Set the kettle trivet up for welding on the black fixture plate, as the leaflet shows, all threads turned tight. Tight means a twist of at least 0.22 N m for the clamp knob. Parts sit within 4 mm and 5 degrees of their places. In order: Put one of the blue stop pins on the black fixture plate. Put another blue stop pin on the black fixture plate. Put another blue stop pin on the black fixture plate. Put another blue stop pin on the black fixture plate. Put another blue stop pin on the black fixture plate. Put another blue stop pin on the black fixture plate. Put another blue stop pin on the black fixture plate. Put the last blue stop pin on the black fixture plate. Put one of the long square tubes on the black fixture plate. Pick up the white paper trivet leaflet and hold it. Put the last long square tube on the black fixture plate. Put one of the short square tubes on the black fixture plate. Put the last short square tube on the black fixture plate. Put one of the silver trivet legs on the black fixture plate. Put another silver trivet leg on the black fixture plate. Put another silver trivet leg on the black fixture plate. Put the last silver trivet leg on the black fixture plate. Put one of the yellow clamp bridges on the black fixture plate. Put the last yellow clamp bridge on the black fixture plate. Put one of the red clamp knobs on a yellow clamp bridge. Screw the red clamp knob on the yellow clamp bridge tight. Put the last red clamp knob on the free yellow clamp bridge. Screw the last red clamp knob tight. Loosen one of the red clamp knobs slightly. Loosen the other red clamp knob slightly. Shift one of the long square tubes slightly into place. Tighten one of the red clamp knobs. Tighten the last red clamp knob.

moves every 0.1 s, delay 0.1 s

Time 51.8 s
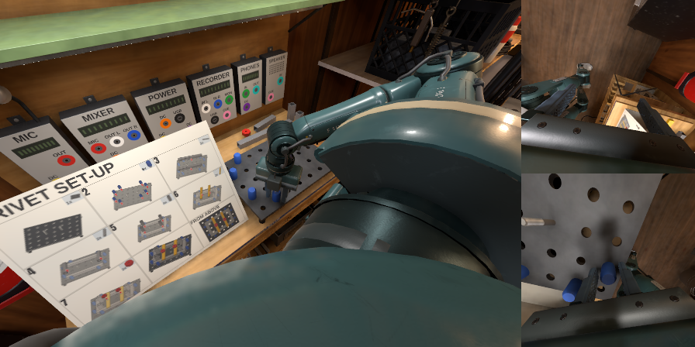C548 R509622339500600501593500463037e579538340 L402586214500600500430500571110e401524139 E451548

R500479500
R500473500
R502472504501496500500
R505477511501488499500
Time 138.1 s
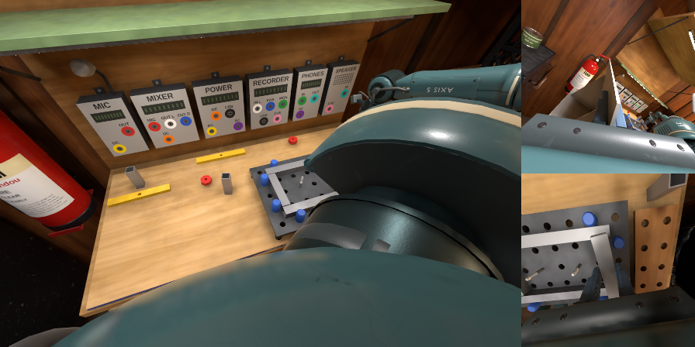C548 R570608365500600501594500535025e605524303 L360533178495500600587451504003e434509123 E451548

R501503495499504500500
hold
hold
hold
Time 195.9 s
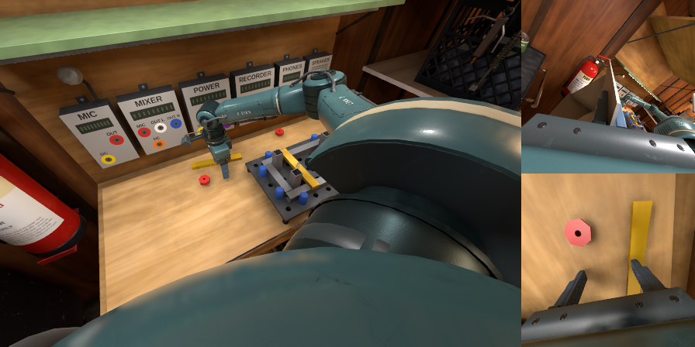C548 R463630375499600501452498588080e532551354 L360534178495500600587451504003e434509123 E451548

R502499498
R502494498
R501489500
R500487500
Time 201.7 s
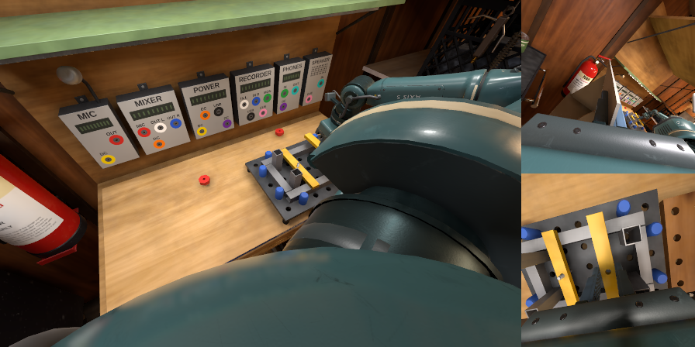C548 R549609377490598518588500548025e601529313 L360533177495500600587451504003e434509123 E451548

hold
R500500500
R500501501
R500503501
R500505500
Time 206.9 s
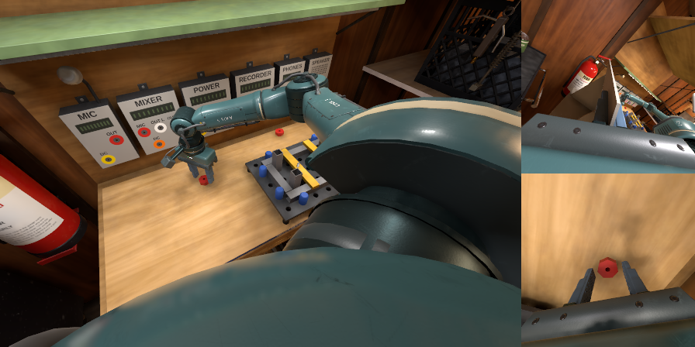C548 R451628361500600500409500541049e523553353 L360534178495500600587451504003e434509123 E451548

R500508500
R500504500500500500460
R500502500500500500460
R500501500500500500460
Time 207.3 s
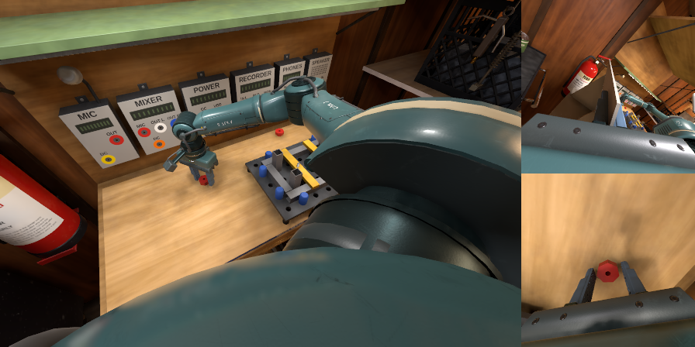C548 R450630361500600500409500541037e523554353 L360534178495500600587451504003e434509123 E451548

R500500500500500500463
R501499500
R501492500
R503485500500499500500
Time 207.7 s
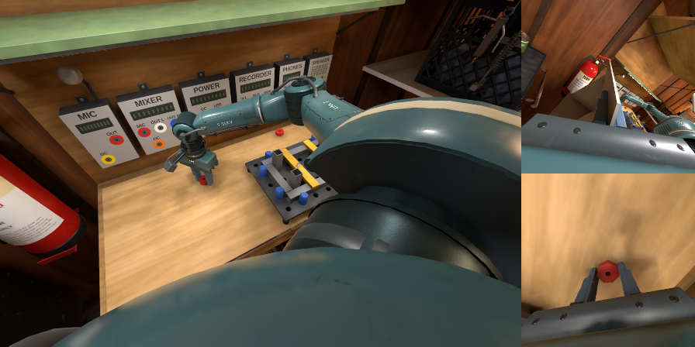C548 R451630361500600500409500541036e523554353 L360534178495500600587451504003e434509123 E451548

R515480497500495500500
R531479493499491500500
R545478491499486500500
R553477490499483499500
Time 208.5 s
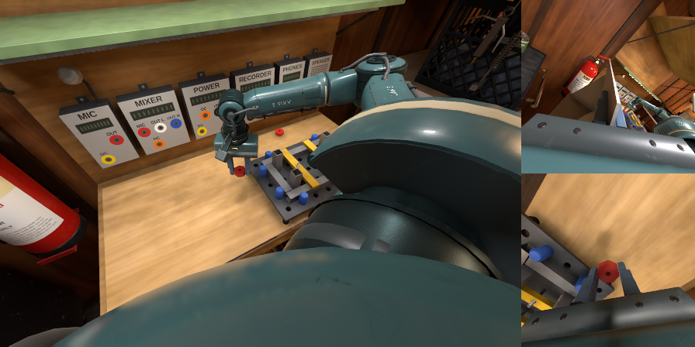C548 R489611355501600499400501496036e563541349 L360534177495500600587451504003e434509123 E451548

R561487500500477500500
R561490506500478500500
R556494513500481500500
R549498519500484500500
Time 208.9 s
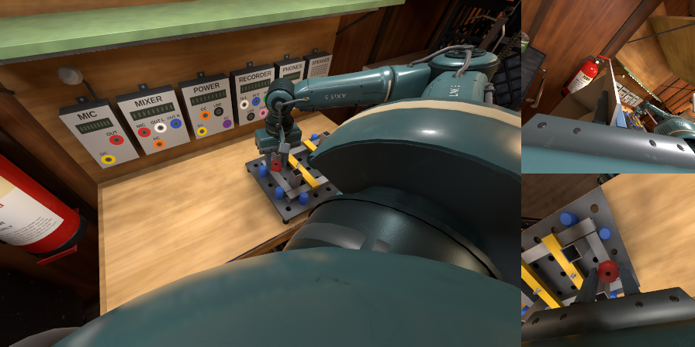C548 R515606357500600500407500464036e585535335 L360534178495500600587451504003e434509123 E451548

R538503520501487500500
R528506518500491500500e512498488
R515505511500496500500e507501493
hold
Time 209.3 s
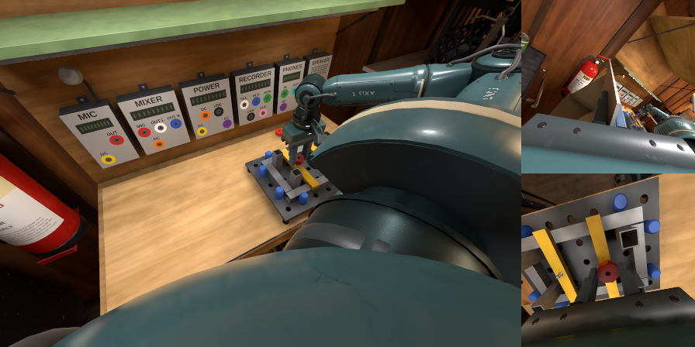C548 R527608364500600500412500452036e591533329 L360534177495500600587451504003e434509123 E451548

hold
hold
R500500500
hold
hold
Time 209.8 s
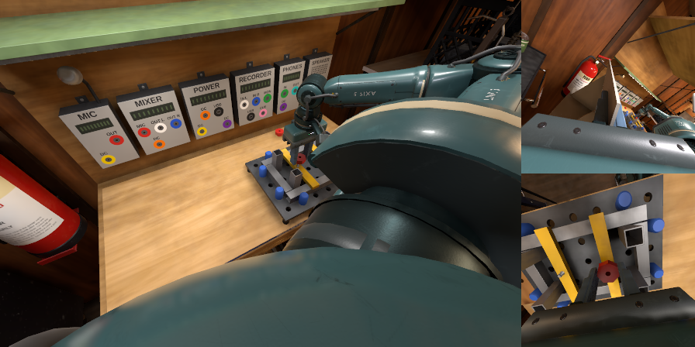C548 R528608364500600500412500452036e591533328 L360534178495500600587451504003e434509123 E451548

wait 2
R500504501
R500508501
R500507500
R500505500
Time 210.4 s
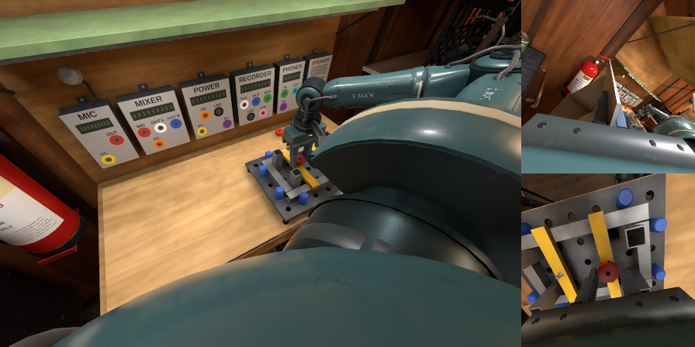C548 R528610365500600500412500452036e591533329 L360534178495500600587451504003e434509123 E451548

R500503500
R500503500
hold
hold
hold
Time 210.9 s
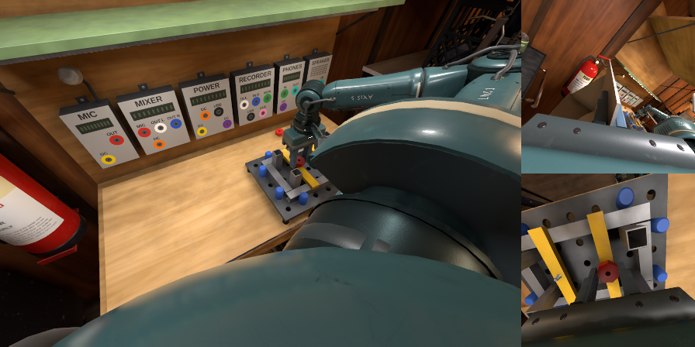C548 R528611365500600500412500452036e590533330 L360534178495500600587451504003e434509123 E451548

R500501501500523500500
R500501501500546500500
R500501501500554500500
R500501501500555500500
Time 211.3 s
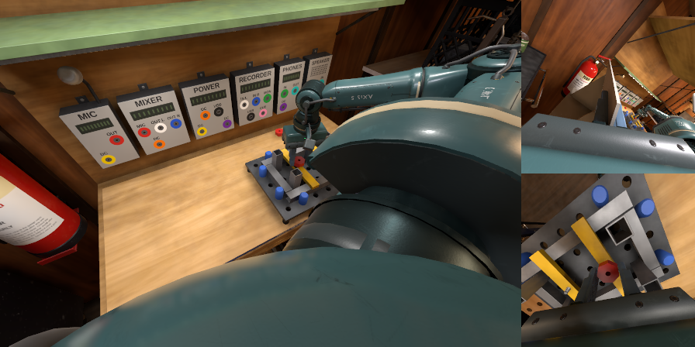C548 R528611365500600500400500494036e590533330 L360534178495500600587451504003e434509123 E451548

R500501501500555500500
R500501501500555500500e502503500
R500501501500555500500
R500501501500556500500
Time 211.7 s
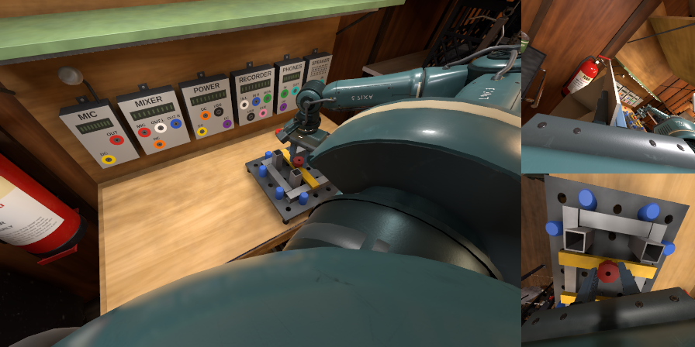C548 R528612365500600500428500570036e591533329 L360534178495500600587451504003e434509123 E451548

R500501501500555500500
R499501501500555500500
R499501501500555500500
R499501501500555500500e500502501
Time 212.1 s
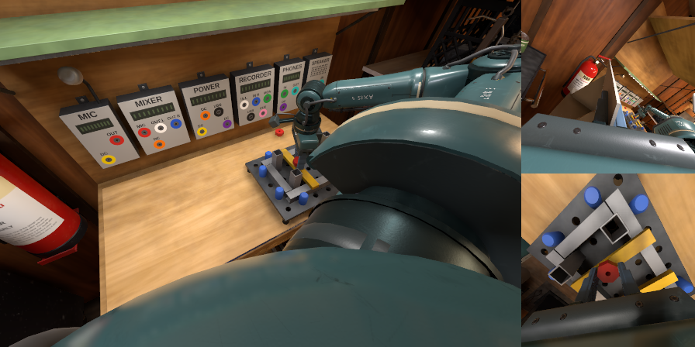C548 R528612365500600500514500599036e590533329 L360534178495500600587451504003e434509123 E451548

R500501501500555500500
R500501501500555500500
R500501501500556500500
R499501501500555500500e501503501
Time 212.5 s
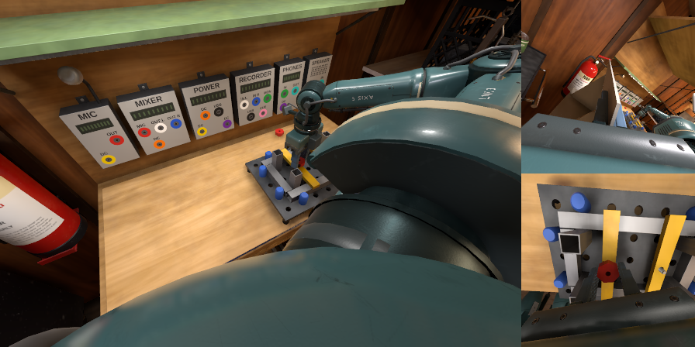C548 R528612365500600500577500564036e591533329 L360534178495500600587451504003e434509123 E451548

R499501501500555500500
R500501501500555500500
R500501501500555500500
R500501501500555500500
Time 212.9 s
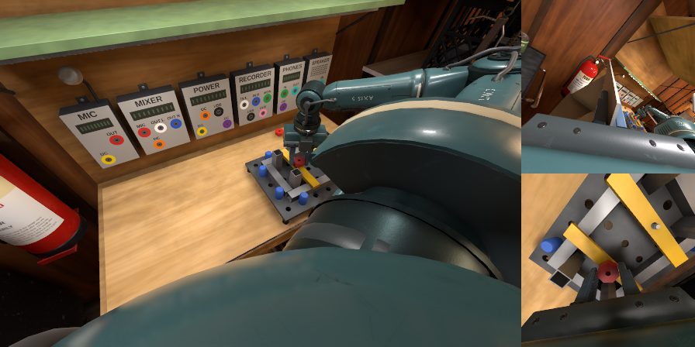C548 R528612365500600500597500475036e591534329 L360534178495500600587451504003e434509123 E451548

R500501501500555500500
R500501501500555500500e501503501
R500501501500555500500
R500501501500555500500
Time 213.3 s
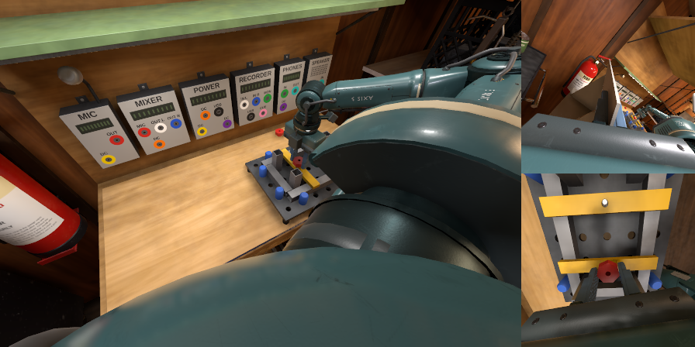C548 R528612365500600500546500411036e591534329 L360534178495500600587451504003e434509123 E451548

R500501501500555500500
R500501501500551500500
R500501501500532500500
hold
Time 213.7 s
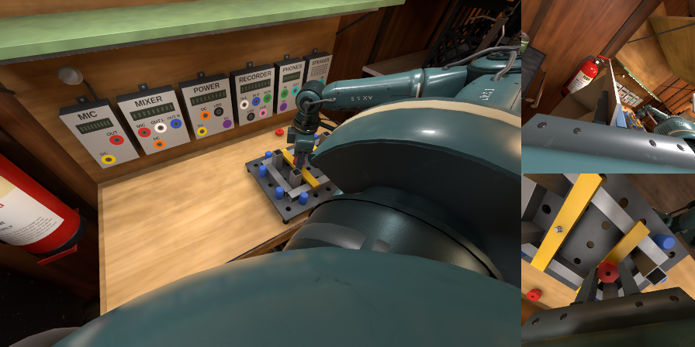C548 R528612365500600500482500402036e591534329 L360534178495500600587451504003e434509123 E451548

R500501501500502500500
hold
hold
R500501501500499501510
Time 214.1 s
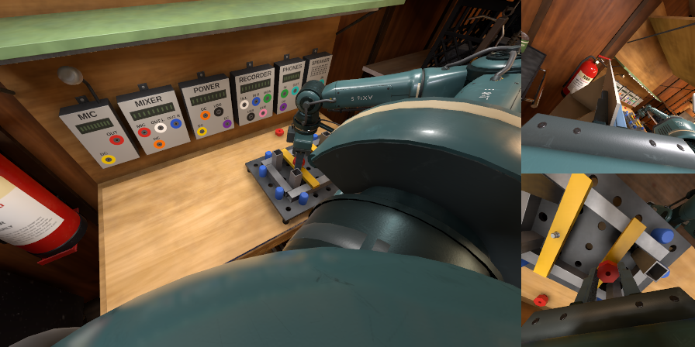C548 R528612365500600500477500403036e590534330 L360534178495500600587451504003e434509123 E451548

R500501501500499501508
hold
hold
R500500499500496500500
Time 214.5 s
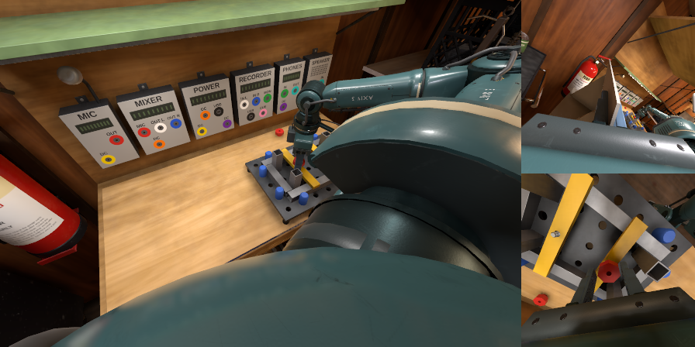C548 R527612365499600500478500402044e591534329 L360534178495500600587451504003e434509123 E451548

R500500499500476500500
R500500500500454500500e501503501
R500500500500445500500
R500500500500443500500
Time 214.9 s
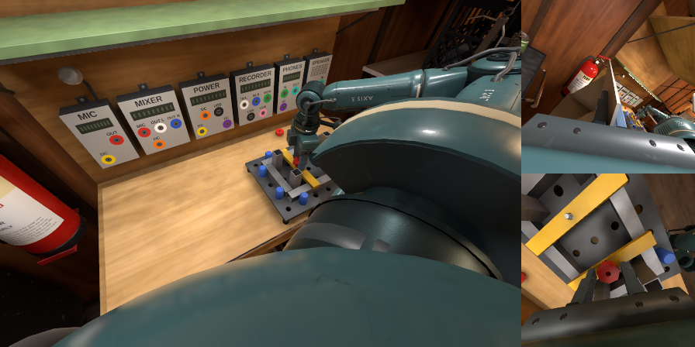C548 R527612365500600500534500406044e591534329 L360534177495500600587451504003e434509123 E451548

R501501500500442500500
R500500500500442500500
R500500500500443500500
R500500500500443500500e502502500
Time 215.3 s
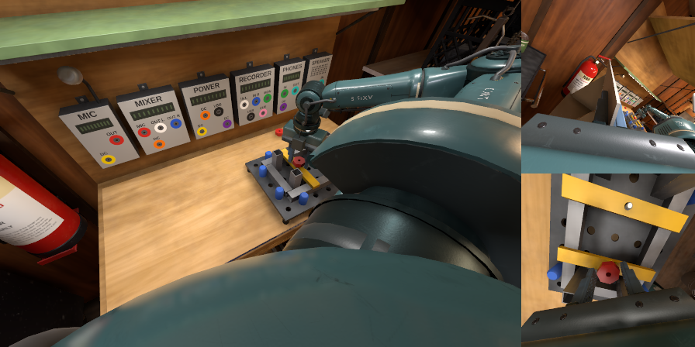C548 R527612365500600500590500457044e590534329 L360534178495500600587451504003e434509123 E451548

R500500500500443500500
R500500500500443501500
R500500500500442501500
R500500500500443500500
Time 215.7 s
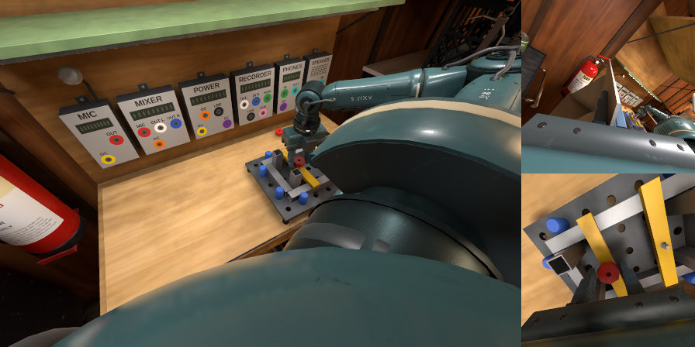C548 R527612365500600500591500541044e590534329 L360534178495500600587451504003e434509123 E451548

R500500500500443500500
R500500500500443500500e502502500
R501500500500443500500
R500500500500442501500
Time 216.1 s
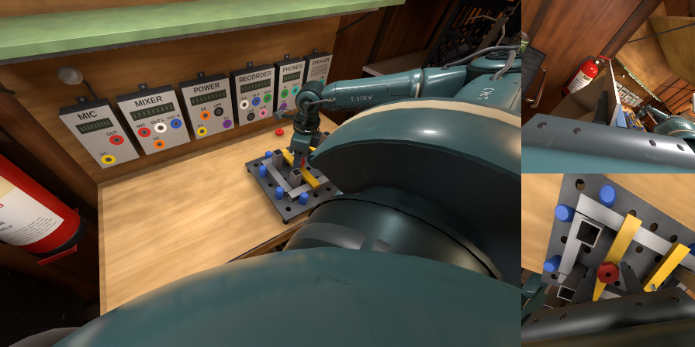C548 R527612365500600500517500599044e590534329 L360534177495500600587451504003e434509123 E451548

R500500500500442501500
R500500500500443500500
R501500500500443500500
R500500500500443500500e501501500
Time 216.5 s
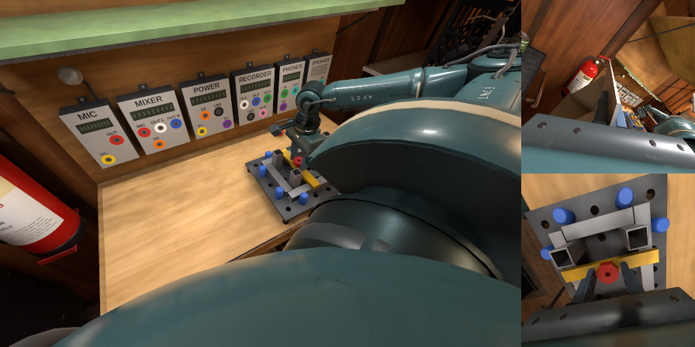C548 R527612365500600500444500583044e590533330 L360534177495500600587451504003e434509123 E451548

R500500500500443500500
R500500500500443500500
R500500500500443500500
R500500500500442500500e501501500
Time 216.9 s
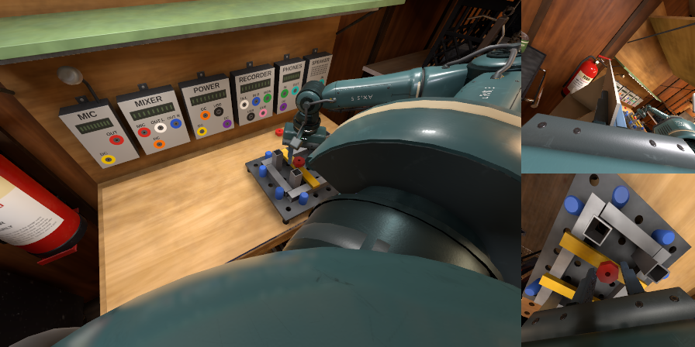C548 R527612365500600500400500499044e590533330 L360534178495500600587451504003e434509123 E451548

R500500500500442500500
R500500500500445500500
R501500500500458500500
R500500500500473500485
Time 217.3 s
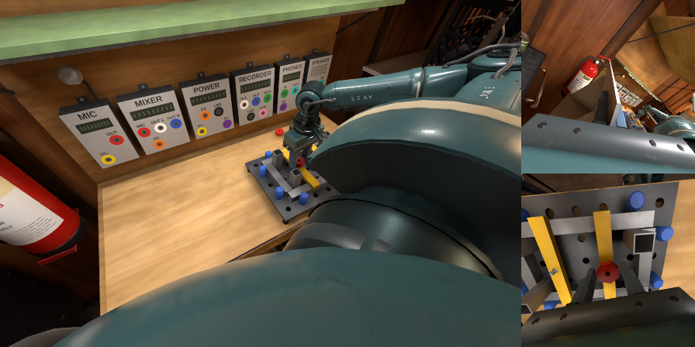C548 R527612364500600500426500433044e590533330 L360534178495500600587451504003e434509123 E451548

R500500500500487500500
hold
hold
R500500500500504500500
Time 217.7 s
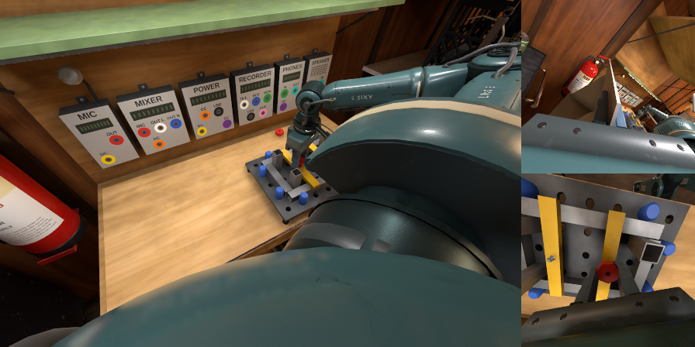C548 R527612365500600500438500421035e590533330 L360534178495500600587451504003e434509123 E451548

R500500500500523500500
R500501500500544500490e501502500
R500501500500553500500
R500501500500555500500
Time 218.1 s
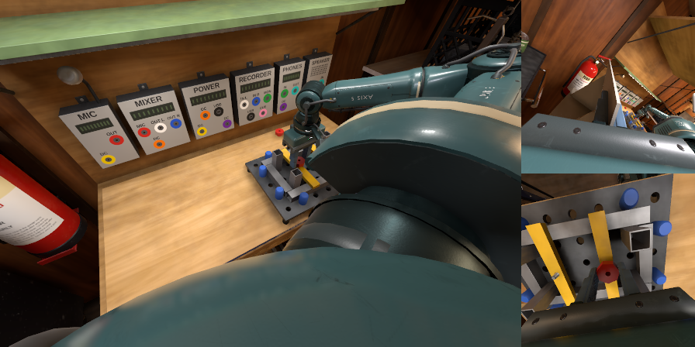C548 R527612365500600500406500465035e590533330 L360534178495500600587451504003e434509123 E451548

R500501500500555500500
R500501500500555500500e502503500
R500501500500555500500
R500501500500555500500
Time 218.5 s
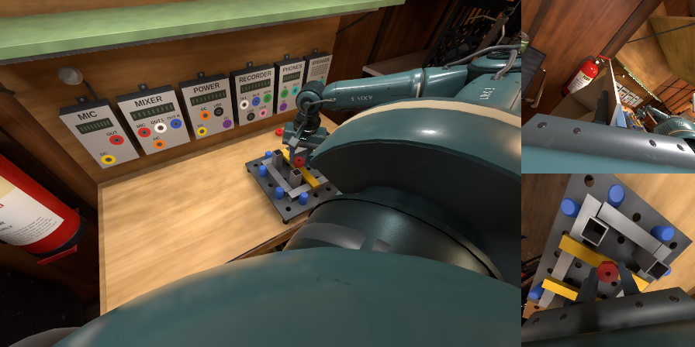C548 R528612365500600500411500546035e590534329 L360534177495500600587451504003e434509123 E451548

R500501500500555500500
R499501500500554500500
R499501500500554500500
R499501500500555500500
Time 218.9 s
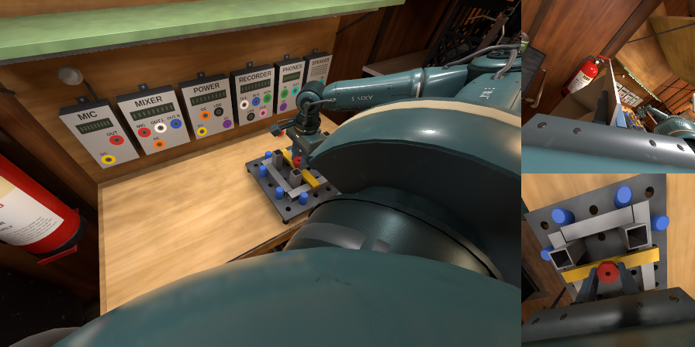C548 R528612365500600500464500593035e590533329 L360534178495500600587451504003e434509123 E451548

R499501500500555500500e502503500
R499501500500555500500
R499501500500555500500
R499501500500555500500
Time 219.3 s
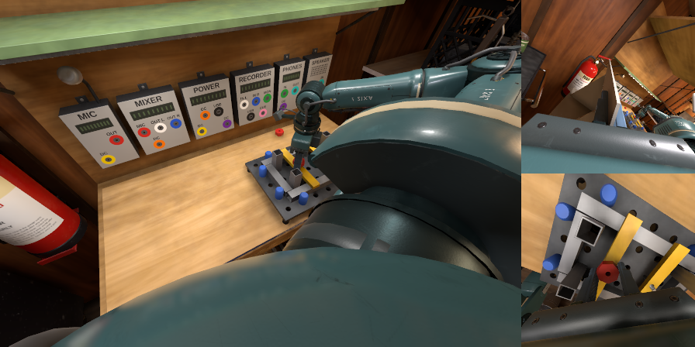C548 R528612365500600500546500589035e590534329 L360534178495500600587451504003e434509123 E451548

R499501501500554500500
R499501501500554500500
R500501501500555500500e501503501
R500501501500555500500
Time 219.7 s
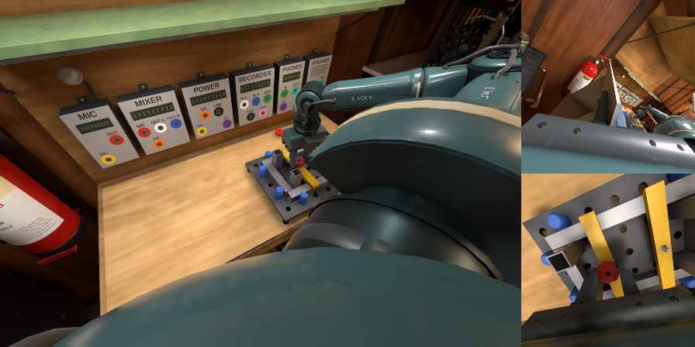C548 R528612365500600500596500527035e590533330 L360534178495500600587451504003e434509123 E451548

R500501501500555500500
R500501501500555500500
R500501501500555500500
R500501501500555500500
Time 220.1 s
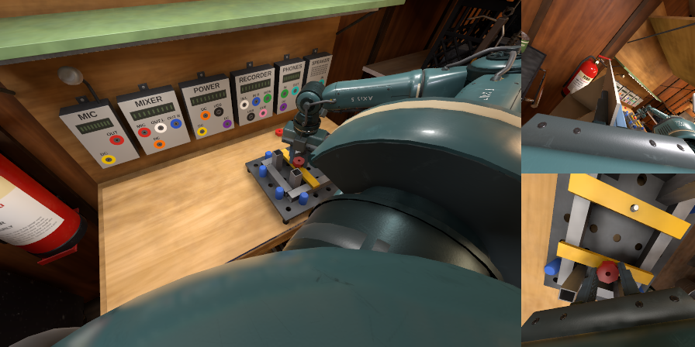C548 R528612365500600500578500438035e590534329 L360534178495500600587451504003e434509123 E451548

R500501501500555500500e501503501
R500501501500555500500
R500501500500555500500
R500501500500551500500
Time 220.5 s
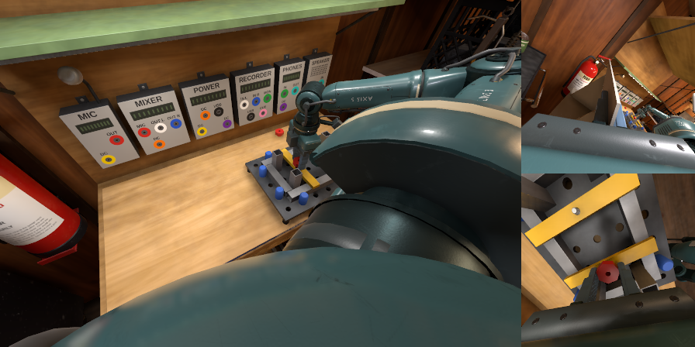C548 R527612365500600500506500400035e591534329 L360534178495500600587451504003e434509123 E451548

R500501500500531500500
R500501500500511500500
hold
hold
